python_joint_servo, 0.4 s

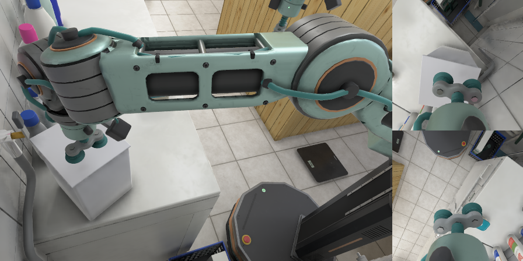R joints 142 1 60 99 53 -47 10, 458 5 361, 0 0 -100, 0 100 0, 40. L joints 116 20 -26 42 -45 -68 -2, 668 495 280, 0 -1 -100, 27 96 -1, 40. Torso joints 768. Camera 427 666 698, 16 -60 -78, -88 -44 15
right.servo_j([2.473, 0.024, 1.044, 1.729, 0.917, -0.817, 0.168])
right.gripper.move(0.040)
left.servo_j([2.030, 0.349, -0.447, 0.725, -0.782, -1.191, -0.039])
left.gripper.move(0.040)
torso.move(0.768)

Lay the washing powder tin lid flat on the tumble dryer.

right.servo_j([2.473, 0.023, 1.045, 1.729, 0.918, -0.817, 0.169])
left.servo_j([1.969, 0.310, -0.472, 0.770, -0.764, -1.081, -0.025])
